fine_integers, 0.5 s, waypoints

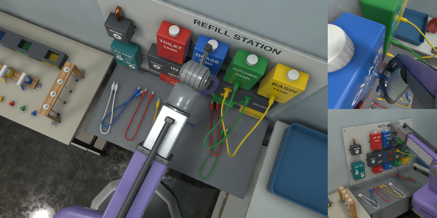R 680 -165 1132, 47 39 -79, -13 -86 -50, 0, tips 17 36 105, 19 58 103, 7 32 69, -8 29 63, -17 31 56. Base. Camera 308 -129 2017, 25 6 -97, 23 -97 -1
67964,-16541,113169,-25708,3427,-5997,0,1655,3632,10480,1911,5771,10258,685,3242,6944,-780,2863,6348,-1700,3106,5591,0,0,0

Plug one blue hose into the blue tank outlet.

69178,-16463,113169,-25693,4413,-6511,0,2283,6224,8281,2509,3481,8261,679,3267,6917,-860,2900,6234,-1692,3125,5564,29,-4,1
